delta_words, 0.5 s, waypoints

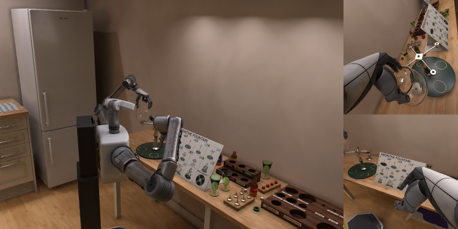R -18 660 1538, -28 90 33, 77 1 64, 22, tips 14 24 134, 16 78 135, 7 47 79, -11 43 71. L -205 654 2257, -1 100 0, -100 -1 8, 76, tips 11 -4 134, 26 -96 135, 7 -98 135, -11 -46 60. Base. Camera 1782, 1 30 95, 100 -3 0

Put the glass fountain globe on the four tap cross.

R right 0 tipleft 1 close 1t500500500i500499500m500500500r500500500 L right 59 up 83 near 60 tipright 1 close 15t502461495i498519499m500519497r500500500 B500500500
